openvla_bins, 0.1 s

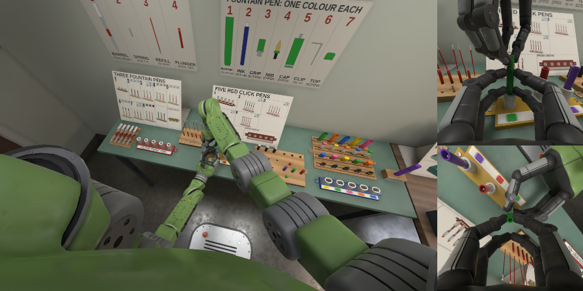R -35 -11 865, 0 52 85, -84 47 -29, 6, tips 18 -10 146, 18 11 145, -18 7 144, -18 -5 144. L -28 33 892, 36 -79 50, 93 30 -19, 8, tips 18 12 146, 18 -12 145, -18 -12 146, -18 12 146. Base. Camera 835, 0 -52 -86

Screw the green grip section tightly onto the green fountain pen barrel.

131 127 128 129 151 165 0 128 128 128 128 128 128 128 128 128 128 128 128 128 128 128 128 128 128 0 128 128 128 128 128 128 128 128 128 128 128 128 128 128 128
